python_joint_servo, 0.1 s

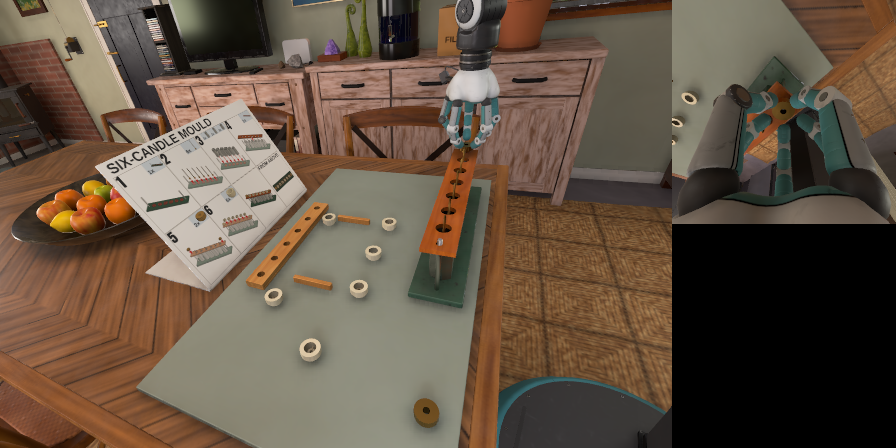R joints 29 32 116 0 33 151, 470 -229 157, 0 0 -100, -100 0 0, 35, tips 0 -26 146, 24 -8 146, 15 21 146, -15 21 147, -25 -8 146. Torso joints 756. Base. Camera 275 525 455, 52 -64 -56, -82 -56 -12
arm.servo_j([0.510, 0.551, 2.019, -0.002, 0.573, 2.637])
arm.gripper.move(0.035)
arm.move_thumb(0.000, -0.026, 0.146)
arm.move_index(0.024, -0.008, 0.146)
arm.move_middle(0.015, 0.021, 0.146)
arm.move_ring(-0.015, 0.021, 0.147)
arm.move_little(-0.025, -0.008, 0.146)
torso.move(0.756)
base.move(0.000, 0.000, 0.000)

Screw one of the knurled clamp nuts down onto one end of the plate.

arm.servo_j([0.513, 0.550, 2.019, 0.002, 0.575, 2.189])
arm.move_thumb(0.000, -0.025, 0.146)
arm.move_ring(-0.016, 0.020, 0.146)
